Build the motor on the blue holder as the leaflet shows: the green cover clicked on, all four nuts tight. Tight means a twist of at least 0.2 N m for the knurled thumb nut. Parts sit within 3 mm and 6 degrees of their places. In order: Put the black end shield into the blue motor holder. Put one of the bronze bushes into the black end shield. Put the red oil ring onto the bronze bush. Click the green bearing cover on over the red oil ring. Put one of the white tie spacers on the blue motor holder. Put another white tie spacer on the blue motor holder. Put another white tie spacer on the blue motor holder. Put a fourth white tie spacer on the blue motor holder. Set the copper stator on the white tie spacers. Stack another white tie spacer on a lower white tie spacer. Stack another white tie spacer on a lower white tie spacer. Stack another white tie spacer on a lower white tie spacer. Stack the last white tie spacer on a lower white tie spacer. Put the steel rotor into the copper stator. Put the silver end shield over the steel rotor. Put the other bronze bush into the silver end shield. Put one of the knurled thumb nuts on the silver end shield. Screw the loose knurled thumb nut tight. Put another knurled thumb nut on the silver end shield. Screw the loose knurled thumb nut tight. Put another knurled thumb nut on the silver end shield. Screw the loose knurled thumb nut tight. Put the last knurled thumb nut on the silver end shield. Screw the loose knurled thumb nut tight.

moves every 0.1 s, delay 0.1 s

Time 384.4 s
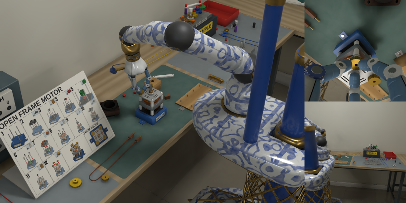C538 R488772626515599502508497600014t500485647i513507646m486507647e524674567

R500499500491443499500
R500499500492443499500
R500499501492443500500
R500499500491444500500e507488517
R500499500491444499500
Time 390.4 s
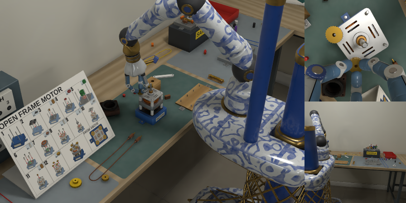C538 R488775626515599502471506404012t500486647i514508646m490508645e532660592

R501504501509559500500i498500500m496498502e492509481
R501504501509559500500m495498502e492509481
R500504501509559500500e492510481
R500504501510559500500i498503501e492511480
R501504501510559500500i498504502m498499501e492512479
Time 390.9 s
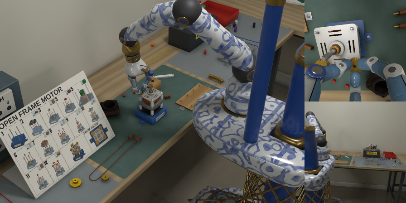C538 R488775625515599501401516494013t500486647i513504645m486507647e528666580

R501504501509559501500i498505502e491513479
R501504501509558501500i498506503e491515480
R501504501509558500500i499507503m501499500e491517480
R501504501509558500500i499508503e491518481
R501504501509559500500i500508503m502499499e491519481
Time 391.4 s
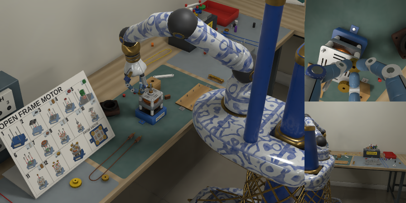C538 R488775626515599501450506586012t500486647i511504645m485507648e524673570

R502504501509558499500t500499500i501508503e491520482
R502501500509558499500i502507503m503499498e493519483
R502497500508550500500i503507503
R501495500502510500500i503506503m501501499
R500494500495467500500i502501501m500501500e505488508
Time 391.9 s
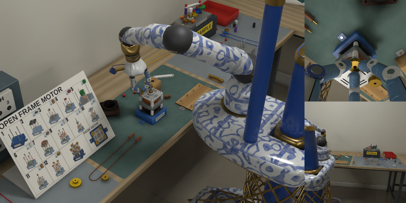C538 R488774626516599502541492591014t500485647i512512648m487506646e522679563

R500496500492448500500i501496499e507483513
R501498501491443499500i500495498e507482516
R500499501492443499500
R500499500492443500500
R500499500491443499500e508486518
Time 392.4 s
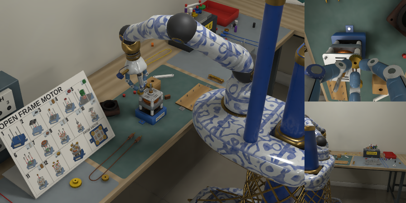C538 R488773626515599502446507584013t500485647i513508647m487507646e526669572

R500499500491442499500
R500500501491443499500
R501500500491443499500e507490517
R500500500491444500500
R500499500492444500500
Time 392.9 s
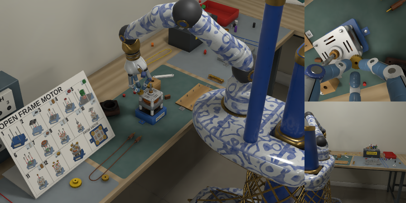C538 R488773626516599502402516489013t500485647i513508647m487507646e530663582

R501499501492443499500e506492516
R501500501491443499500
R500500500491443499500
R500500500491443499500e505496514
R500502500491443499500
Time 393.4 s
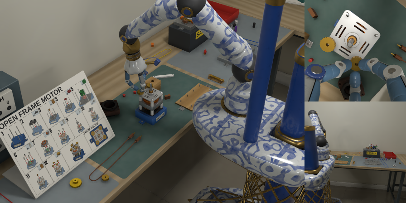C538 R488773626516599502465507406013t500485647i513508647m487507646e533660592

R500505500493451500500
R500507501499492500500
R501508500505535500500e492506489
R501507500508554501500m499500501e491507482
R501505501509558500500
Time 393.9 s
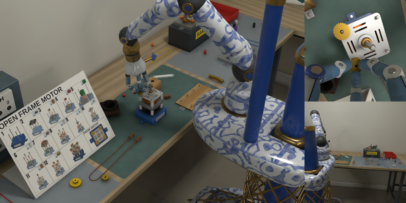C538 R488775625515599502481504402012t500485647i513508647m491507644e532661591

R502505501509559500500m495500504
R502505500509558500500m494500504
R502505500509558500500i499500500m493501505e491511480
R501505501509559500500i498500500m491500505e489513478
R501505501509559500500i498501500m490501506e490513480
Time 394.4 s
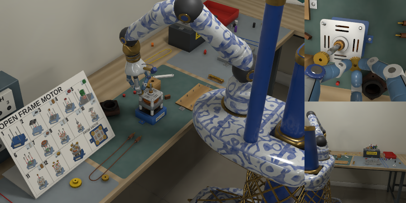C538 R488775626515599502405515473010t500485647i514506646m493507644e529664581

R501505501509559500500i498502500m489501506e490514481
R501505500508559500500m488502506e490516480
R501506500508558500500i499503500
R501506500509559500500m487503505
R501505499508558500500e490519481
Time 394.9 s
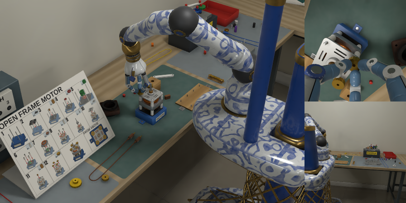C538 R488775626515599502425510566010t500485646i512507646m491505645e526670573

R501505499508558500500i501500500m486504506
R501504499508558500500i501499500m487504506
R501501499508559500500m487505505e492519483
R501498499508555501500m487505505
R500498500505534501500m497502501
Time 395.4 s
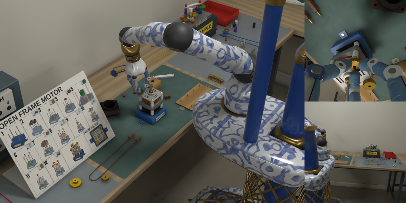C538 R488775626516599502534493594018t500485646i512508646m481508650e521681562

R500498500m503500498
R500499500500502500500m508498497
Rm507498497
R500500500
R500499500500496500500m503499499
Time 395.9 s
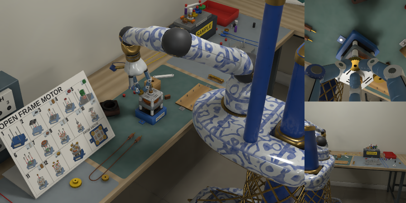C538 R488774626516599501552491585015t500485647i512508646m485508647e521681562

R500497500497476500500
R500495500493454500500e507484511
R500496501492445500500e508483514
R500499501492443499500e508483516
R501499500491443499500
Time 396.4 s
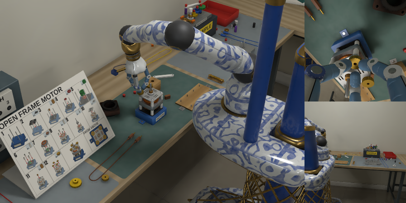C538 R488773626515599502486500599013t500485647i512508646m488507647e524674567

R500499500491444499500e507484518
R500500500492444499500
R500500500491443500500e507487517
R501499501491443500500
R501499501491443499500
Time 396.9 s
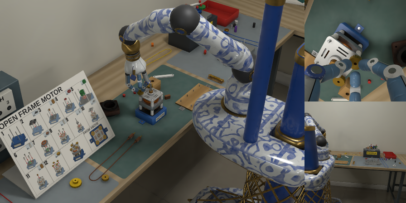C538 R488773626515599502406514533013t500485647i512508646m488507647e529665578

R500500500492443499500
R499500500491442499500e506492516
R500499500491444499500
R500499500491444499500
R501500501491443500500
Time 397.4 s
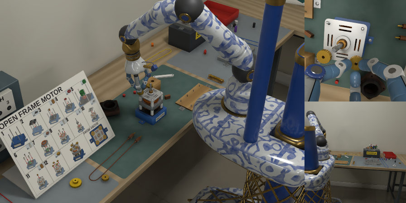C538 R488773626516599502429513431013t500485647i512508646m488507647e532661588

R501500501491443500500e506495514
R501503500492443499500
R500505499493451499500
R500507500499491500500
R500508500505535501500
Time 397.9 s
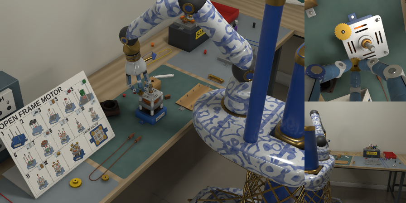C538 R488774626515599502515500401013t500485647i512507646m488507646e534660594

R501507500508554501500m498500501e491508484
R501506501509558500500e490509480
R502505501509559500500m494500503e490509481
R502505501509559500500m493501504e491509482
R502505501508558500500m492500505e491511482
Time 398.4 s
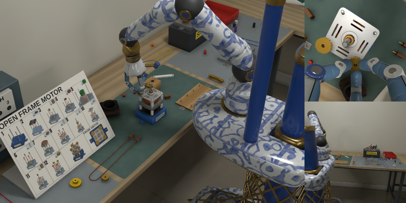C538 R488775626515599502426512434011t500485646i513507646m492507644e530663585

R501505501508559500500m491500505e491512481
R501505500509559500500i499501501m490500506e490513480
R501505500509558500500m489501506e490514480
R502505500509559500500m488502506e490515480
R502505500508559500500m488502506e490517481
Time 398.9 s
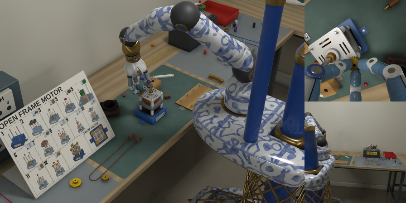C538 R488775626515599502408513537010t500485646i512506646m491505645e526668575

R501506500508558500500i501502501m488503505
R501506499508559500500m488503505
R501505499508559500500i503501501m488504505e491520482
R501504499508558500500m488504505e491521482
R500501499508558500500i501500500e492520483
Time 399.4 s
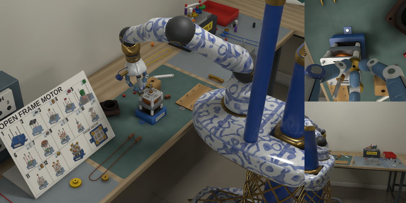C538 R488775626515599502491499600012t500485646i512508647m488506646e522678565

R501498499507551501500m488504505
R500494500502511501500m499501500
R501493500495467500500i499499500m505499498
R500496501492447499500m507499497e507482513
R500498501492443499500m506499498e507484514
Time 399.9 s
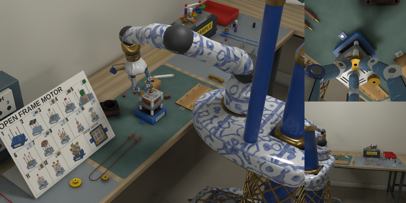C538 R488773626515599502508497600017t500485647i513508647m482508649e523676565

R500499500491443500500m504499498
R500499500491443500500
R500499500491442500500e507486517
R500500500492443499500
R500500500492444499500
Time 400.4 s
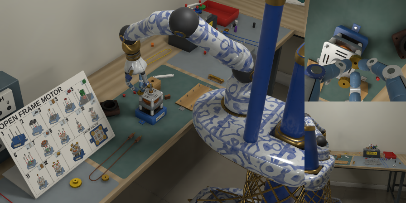C538 R488773626515599502416512552013t500485647i512507647m487507647e527667575

R500499501491443499500
R501499501491443499500e507490518
R500500500491443499500
R500500500491443500500
R501499500491444500500e506493515
